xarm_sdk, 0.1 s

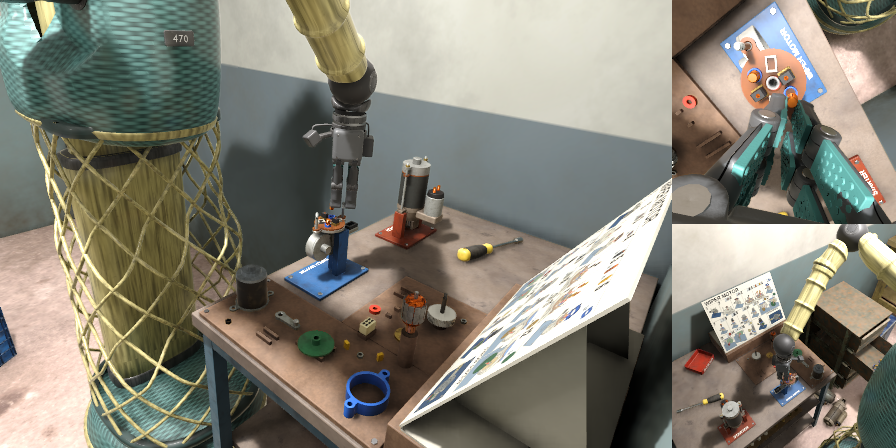R 508 153 166, 0 0 -100, -64 77 0, 8. Base. Camera 1003 -466 490, -57 69 -43, 75 66 6
arm.set_servo_cartesian([507.8, 152.9, 166.3, -179.9, -0.1, -140.1])
arm.set_gripper_position(58)
base.move(0.0, 0.0, 0.0)

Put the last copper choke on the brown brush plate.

arm.set_servo_cartesian([507.9, 153.6, 154.0, -179.5, 0.0, -140.1])
arm.set_gripper_position(38)
base.move(-0.1, 0.0, 0.0)
